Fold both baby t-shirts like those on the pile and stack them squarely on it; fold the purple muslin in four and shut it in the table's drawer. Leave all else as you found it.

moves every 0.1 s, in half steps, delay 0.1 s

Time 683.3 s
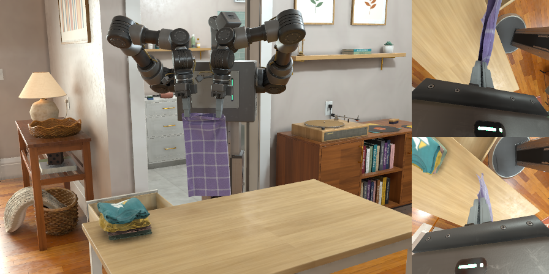C512 R478569670507600499528500596002e414488690 L508569661493600502528500596002e573486660

R496500500 L496500500 B508500440
B509499433
B510499428
B511499423
B511499420
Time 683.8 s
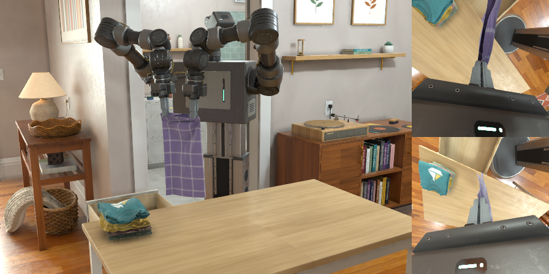C512 R455569677506600497548499587002e398488710 L482569661494600504549500587002e546486645

B511499419
R499500503 B511499420
R500498504501502502500 B511499420
R499498503 B511499424
B510499429
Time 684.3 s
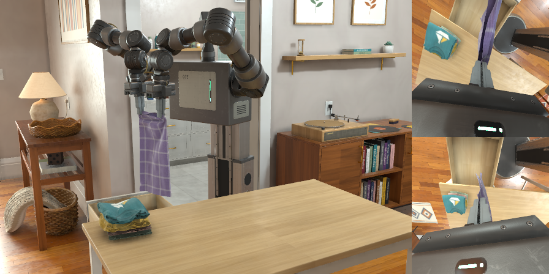C512 R428569692505600495572499569002e384488741 L450569669495600505572500569002e506486635

B509499435
B508499441
R503500501 B507500451
B506500459
R503500498 B504500469
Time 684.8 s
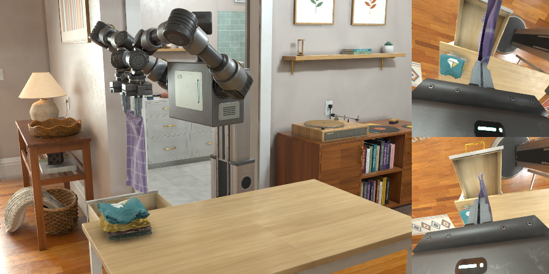C512 R412569710504600495587499550002e380488767 L427569682497600506586500550002e474486636

L503500498 B503500480
B501500490
R503498498
L503500498
hold
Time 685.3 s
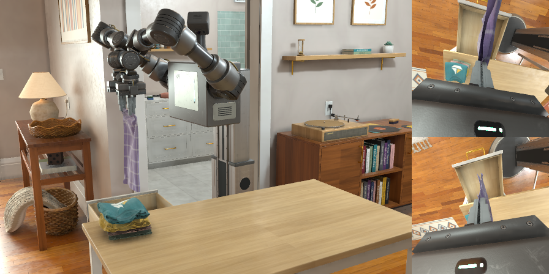C512 R408569715503600495590499544002e381488775 L422569687497600506590500544002e465486637

hold
hold
hold
hold
hold
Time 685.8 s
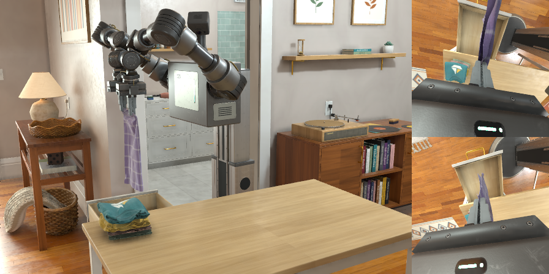C512 R408569715503600495590499544002e381488774 L422569687497600506590500544002e465486637

hold
hold
hold
hold
hold
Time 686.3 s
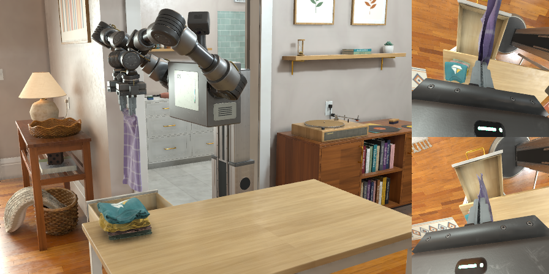C512 R408569715503600495590499544002e381488774 L422569687497600506590500544002e465486637

hold
hold
hold
L500500500
R497502499 L497502499
R492506498 L492506498498500501500
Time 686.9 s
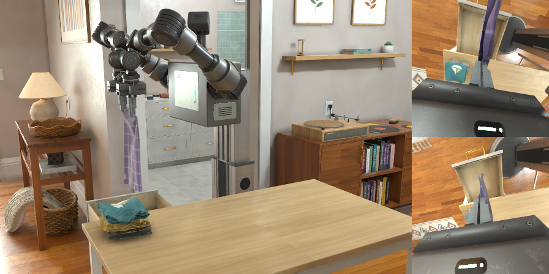C512 R408569715503600495590499544002e381488774 L422569687497600506590500544002e465486637

R484512493499500503500 L484512493
R476518491499500505500 L476518491497500502500
R470524488499500505500 L471524490496500505500
R466528485499498505500 L468528489496500505500
R464530487500498507500 L467530487496498505500
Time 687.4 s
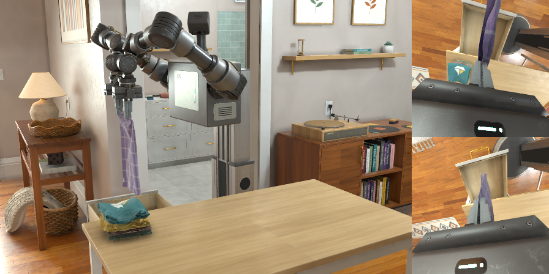C512 R403573713501600494590502544002e380490773 L417573685495600504590503544002e463488638

R466530485500500507500 L467530487496498505500
R467532487500500507500 L468530486494500506500
R468532486499500505500 L470532488494500506500
R468534489497500507500 L470532488
R470534488497500507500 L470534488496498505500
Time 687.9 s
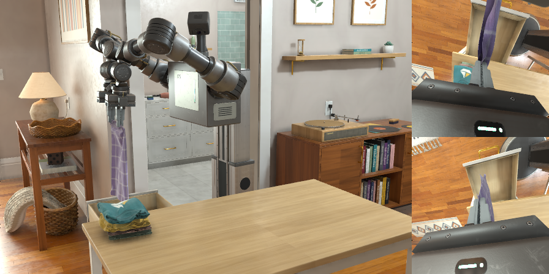C512 R395581709496600494589507545002e378495770 L409581682491600500589508545002e457493640

R470534488498500508500 L470534488496498505500
R470534488498500508500 L471534487495500508500
R470534488497500507500 L471536487497500507500
R471536487497500507500e493520492 L470536488497500507500e486520504
R471536487497500507500e493520492 L471538490497500507500
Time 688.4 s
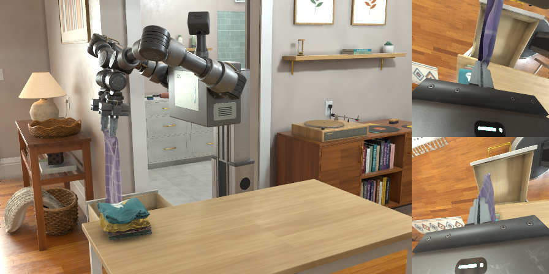C512 R387590706490599491588513545002e376501767 L402590678487599497588512546002e453499641

R472538489497500507500e494522490 L472538489495500508500
R473538490497500507500 L475538489497500507500
R476540491497500507500 L477538488497500507500
R480540491497500507500 L480540491497500507500
R483542491497500507500 L483542491497500507500
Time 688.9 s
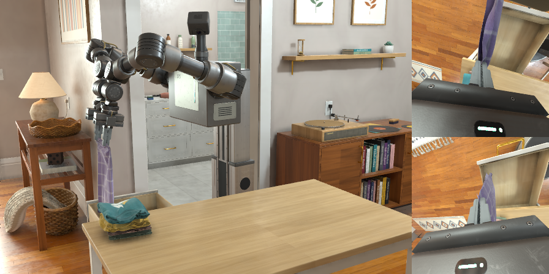C512 R381600703485598489587518545002e374507765 L395599676482598494587518545002e449505642

R484544493497500507500 L484544493497500507500
R487544494496500505500 L487546494497500507500
R493544497496500505500 L492544495
R497540499 L499540498
R513536506500500500500 L513536506
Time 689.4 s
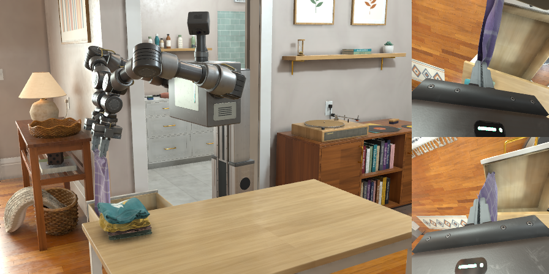C512 R378611702481597486586523545002e372515762 L392610674478597492586523545002e446514641

R526532512e499516491 L527532514e496514500
R539526519502500496500 L539526519501500497500
R544520523502500496500 L543520521501502495500
R544514523503500493500 L544514523503502493500
R541510522503500493500 L543510521503500493500
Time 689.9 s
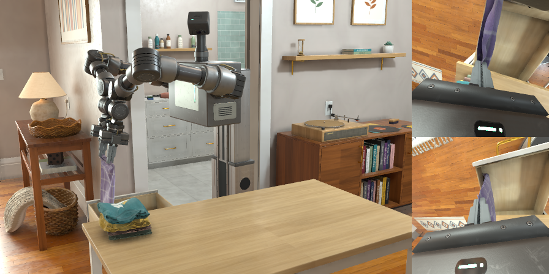C512 R385617706483598487587521545002e371519761 L399617678480598493587521544002e445518641

R541508522505500492500 L542508519505500492500
R543506521505500492500 L542506519505500492500
R544506523503500493500 L543504521503500493500
R544504523503500493500e503498493 L544504523503500493500e499496505
R541502522503500493500 L542502524503500493500
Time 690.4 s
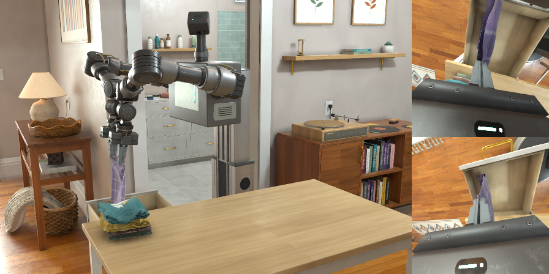C512 R396619711489599490588515545002e371521760 L410619683485599497588515545002e445519640

R535500519504500495500 L537502520503500493500
R527500514502500496500 L527500514
R517502509 L517500506501500497500
L508500502
R503500501
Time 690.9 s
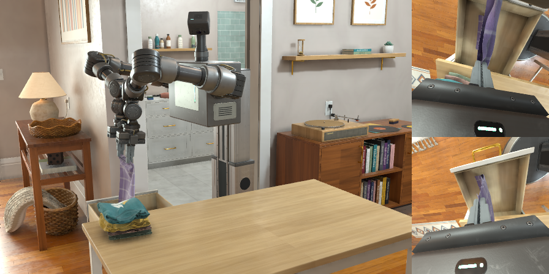C512 R402620715492599492588511546002e372521759 L417619687489599498588511545002e445519640

hold
hold
hold
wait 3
R504502502502500499500 L504502502
R510506506501500497500 L509506504501500497500
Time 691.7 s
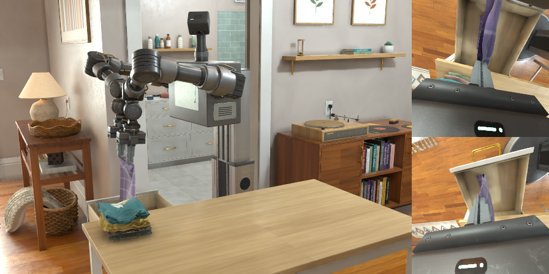C512 R403620715492599492588511546002e372521759 L417620687489599498588511545002e445519640

R518514510502500496500 L517514509501500495500
R524520513503502493500 L523520512503500493500
R530526515505502492500 L531526517503500493500
R534530517504500491500 L535528516505500492500
R536532518504500491500 L536532518504500491500
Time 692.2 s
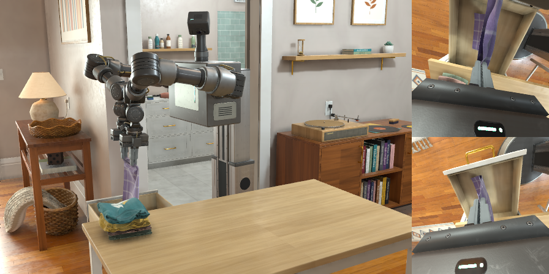C512 R407623717496600494589506545002e372524758 L421623689493600500589507546002e444522640

R537532520504500491500 L536532518504500491500
R536532518505500492500 L536532518504500491500
R534534517503500493500 L536532518503500493500
R533534516504500495500e503530486 L534534517504500495500
R531534517502500496500e507526484 L533536516502500496500
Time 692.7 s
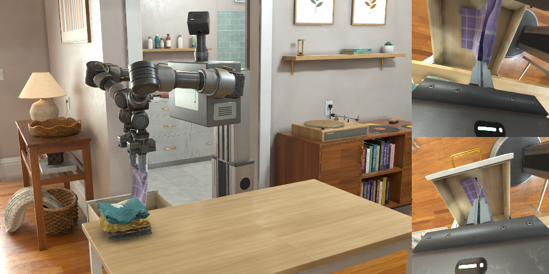C512 R416631721503600497589499545002e372533756 L430631694500600503589499546002e442530641

R533534516502500496500e507532484 L533536516501500495500e492532510
R534536517501500495500e504538491 L533536516501502495500e492530510
R532536518501500495500 L531534517503500493500e493530509
R532536518501500495500 L531536517
R530536515502500496500 L531536517502500496500
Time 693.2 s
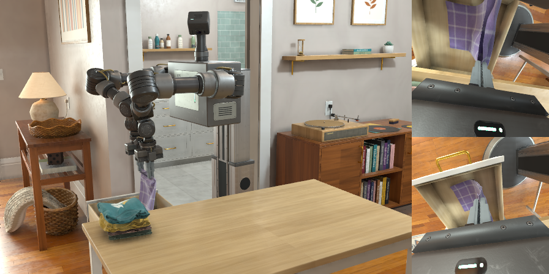C512 R424640725507600499589494545002e373541753 L438640697504600505589494546002e440538643

R530538515504500495500 L533538516502500496500
R530536515504500495500 L532536514502500496500
R530536515501500495500 L532536514501500495500
R531536517501500495500 L532536514503500493500
R531536517502500496500 L528536516
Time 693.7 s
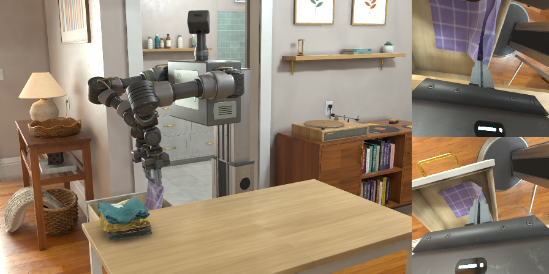C512 R431649729511599502589490545002e375551751 L445649701507599507588490546002e440548645

R527534514502500496500 L527532514502500496500
R523530512502500496500 L525528511502502496500
R517520509 L517520509
R510512506 L510514506501500497500
R505506504 L505506504
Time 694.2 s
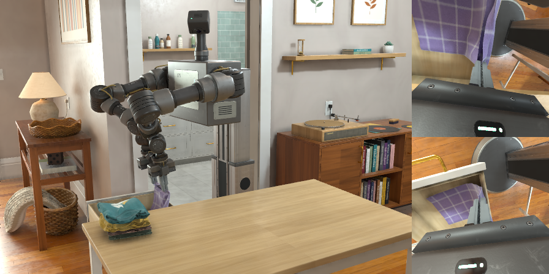C512 R437657732514599503588486545002e377560751 L451657704510599509588486545002e441557646

L503502501
hold
hold
R496500498 L496500498
R491500493 L491500493498500501500
R484500489 L484500489
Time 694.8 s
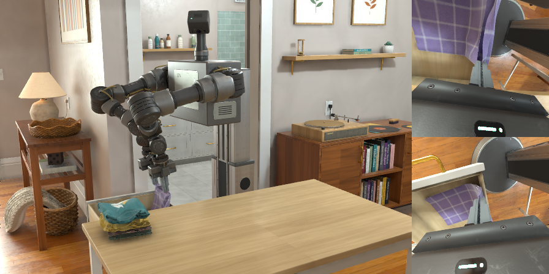C512 R438658733514599503588486545002e377561751 L452658705511599509588486545002e441557646

R476502484498498501500 L476502484496500500500
R469504479 L470504481493498500500
R465504477498498501500 L466506478493498500500
R462504476499498503500 L467506476494500501500
R464506475498498504500 L466506474494500501500
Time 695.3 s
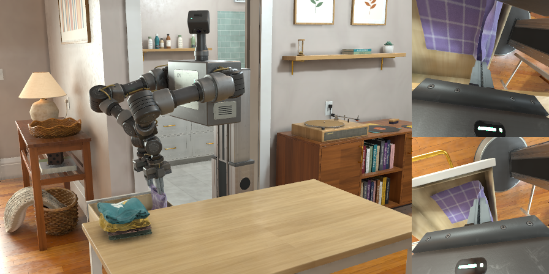C512 R432658728513599503588487546002e376560753 L446659701511599506588488547002e440556646

R464508475 L467508476494498501500
R464512475497500502500 L467512476
R463514478495500503500 L466514478496498500500
R466518478e497500507 L468518477496500500500e496500505
R466520478496498500500 L469520479495500503500e497502507
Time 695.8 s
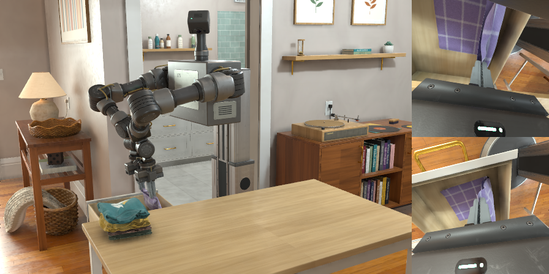C512 R423661722511599500587490547002e374560755 L438661695510599502587490548002e440556646

R466522478496498500500 L468522477e504518500
R467524480497498502500 L469524479497498502500e510530494
R469524479497500502500 L470524481496498500500e508528498
R472526480497500502500 L473526481e501522506
R471526482497500502500 L471526482497500502500
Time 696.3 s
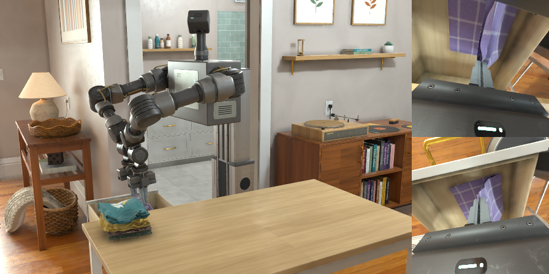C512 R415667717510599497587492549002e374561756 L430667689509600498587493549002e441560646

R472530484496500500500 L474530483495500503500
R472530484496500500500 L475532485e503526510
R475534485495500503500 L475534485497500502500e508538509
R475534485 L476534484496500500500e508536509
R477536486497498502500 L477534486e504530514
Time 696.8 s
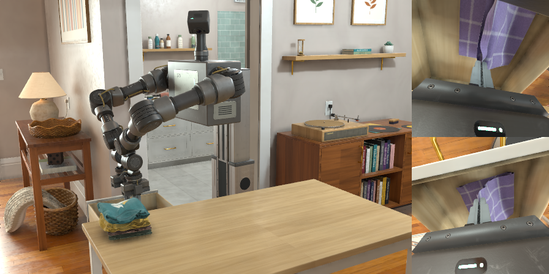C512 R408674713510599494587495549002e375566757 L423674685508600495587495549002e442566648

R478536487e509532507 L478536487497500502500
R479536489e509540511 L479536489e506532515
R480536491498502501500 L483538491e510538513
R485534490 L486536492e510534513
R489532493 L488532491
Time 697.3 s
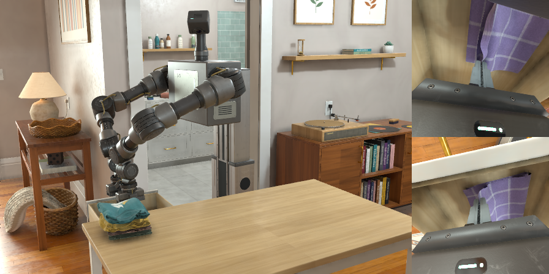C512 R402683709509599492587496550002e378574758 L418683682507599493587497549002e443574652

R492524495 L491522493
R495516499 L496514498
hold
L500502500
L499500498
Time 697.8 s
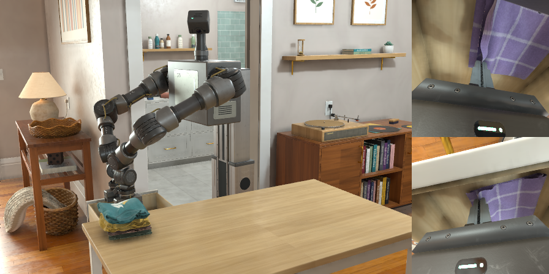C512 R400688708508599492587497549002e380577757 L416688681507600493587497549002e444578654

hold
hold
R500502500 L500502500
R500506500 L500506500
R502510499500498500500 L500510500499498498500
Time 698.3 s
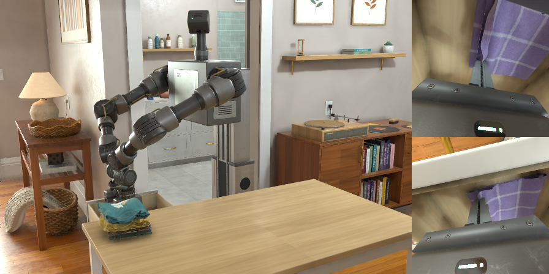C512 R400689708508599492587497549002e380577757 L416689681507600493587497549002e444578654

R502512499 L500512500
R500512500 L500512500
R498512501 L500512500
R500508500 L500508500e505514501
R500504500
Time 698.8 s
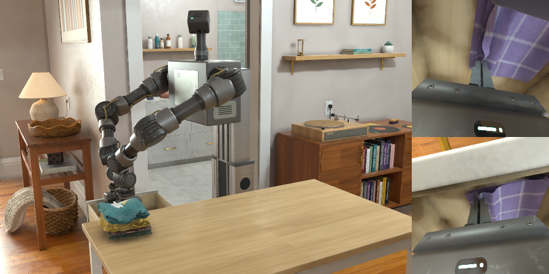C512 R401691708509599492586497550002e381579756 L416691681508599493586497550002e444580657

L502502499
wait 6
L501502502
hold
hold
L500500500
R500500500500500500540 L500500500500500500540
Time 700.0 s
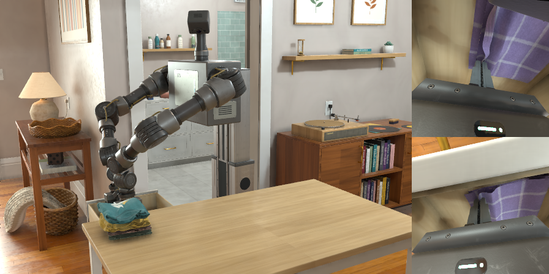C512 R401692708509599492586497550002e381580756 L416692681508599493586497550002e445582656

R500500500500500500540 L500500500500500500540
R500500500500500500540 L500500500500500500540
R500500500500500500532 L500500500500500500528
hold
hold
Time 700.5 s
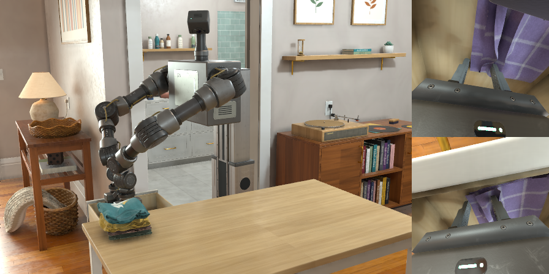C512 R400692708509599492586497550051e381580756 L416692681508599493586497550050e445582656

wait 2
R499500498 L497500499
R495500496 L496500498
R490500494 L490498494
R486500492 L486498492
R483500491 L482498490
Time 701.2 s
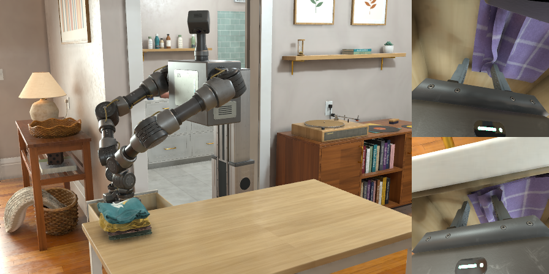C512 R399692707508599492586497550051e382580756 L415692680508599493586497550050e445582657

R482500490 L482500490
R482498490 L482500490
R483498491 L483500491
R487500494 L487500494
R492500495 L491500496
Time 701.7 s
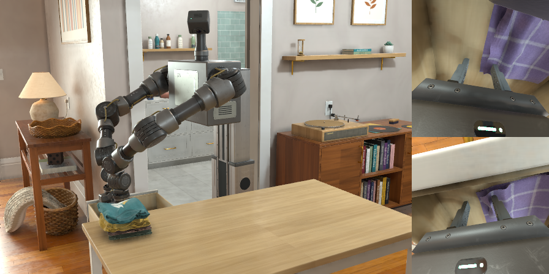C512 R395692705509599492586497550051e382580755 L411692678508599493586497550050e444582659

hold
hold
hold
R493496497 L496496498
R490492494 L491490493
R490480494 L490478494e502494487
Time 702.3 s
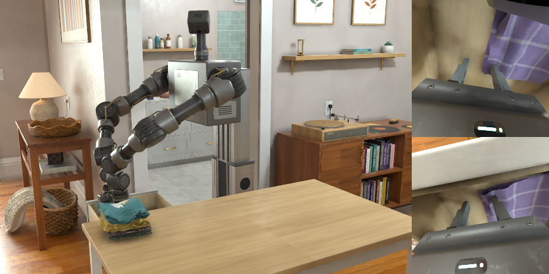C512 R394691704509599492586497550051e382579754 L409691677508599493586497550050e443581660

R493466497 L493466497
R497448499 L496450498
R500436500e474450506 L497438499
R498434501498500501500e473448509 L502434499
R499434503e475450513 L503434501501500502500
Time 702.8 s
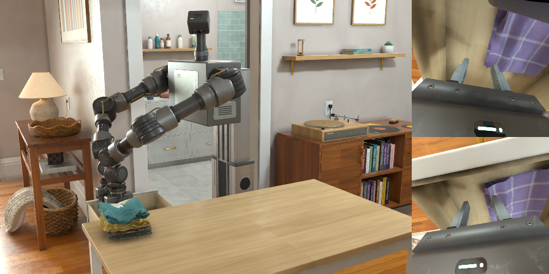C512 R393682703508599492586497550051e378573755 L408682676508599493586497550050e443576655

R500438504498500501500e477456516 L504436500
R501438506498502501500e478456518 L504438500501502502500
R503438510e477456521 L509438499501502502500e499452470
R504438514497502499500e478456522 L509438499e500448469
R505438516 L513438499501500502500e503454470
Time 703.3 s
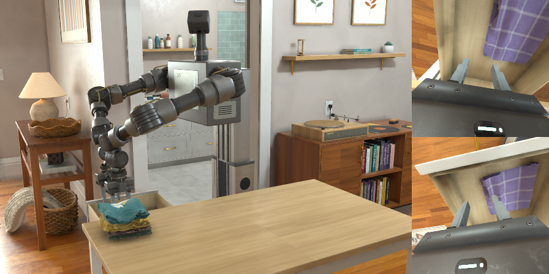C512 R393666705507599490587499549051e372561759 L409666676506600493587498549050e443565646

R506440518498500501500 L513440499501500502500e506458471
R506444518498500501500 L515444498499502503500e505460476
R506452518498500501500 L513452499e503460482
R504464511 L510464501501500502500e502468487
R502478508 L507478500
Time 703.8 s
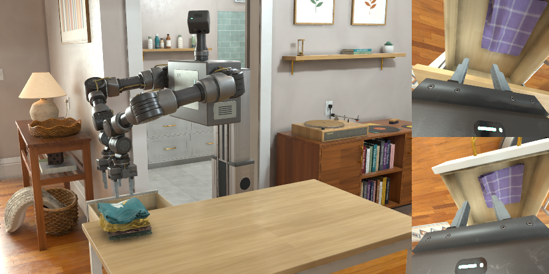C512 R394652709506599488587501549051e368551765 L412652676503600493587501549050e444555640

R500490504
hold
hold
hold
R502500511497500499500 L505494501
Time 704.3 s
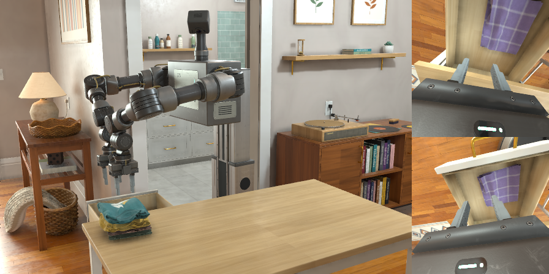C512 R394649710506599488587501549051e367548766 L413649676503600494587500549050e444552639

R500498523495502499495 L512486500
R494496545490502494500 L521472497501500502500e508468482
R492494565486502492491 L531462493503500501500e511450475
R494496583482502490500 L542452492503498501500e517448469
R499494592479502489496 L546446491503498501500
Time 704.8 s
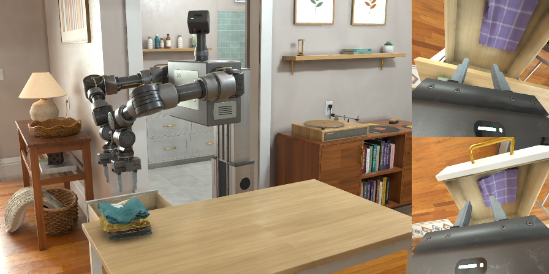C512 R393649718509598482588501548042e363549778 L417645676502600495587501549050e445547636

R500494591479502489500 L549446489504498502500
R505496583479502489496 L550450486505498501500
R509496574479502489500 L549452485e531456463
R514498566478502487495 L548454483504498500500e529438471
R519498559478502487500 L548458483
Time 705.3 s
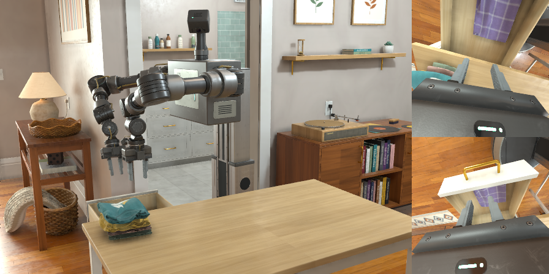C512 R394647739517592465589501546034e362553813 L428632673500600498586501551050e453537626

R524502551476502487496 L548458483503498501500
R531514544473500486500 L549462480
R539530542472500484495 L549464478
R545548541470500485500 L549466473
R547560540470500485496 L549468473
